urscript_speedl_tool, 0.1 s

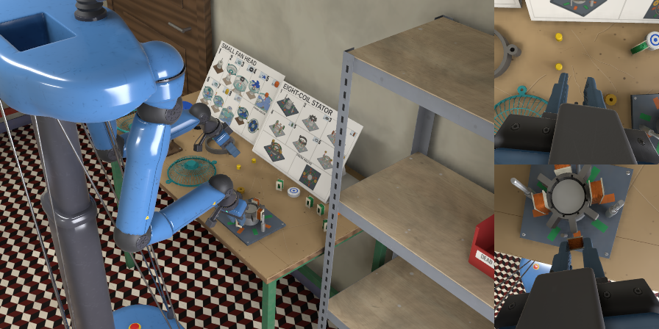R -29 1334 1595, 22 89 40, 87 1 -50, 21. L -50 1286 1924, 49 83 25, 45 0 -90, 26. Base. Camera 1403, 0 57 82, 100 0 0

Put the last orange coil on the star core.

speedl(in_tool([0.038, -0.001, 0.026, 0.00, 0.00, 0.00]), a=5) # right
rq_move(255) # right
speedl(in_tool([0.000, 0.000, 0.000, 0.00, 0.00, 0.00]), a=5) # left
rq_move(184) # left
set_base([0.000, 0.000, 0.00])
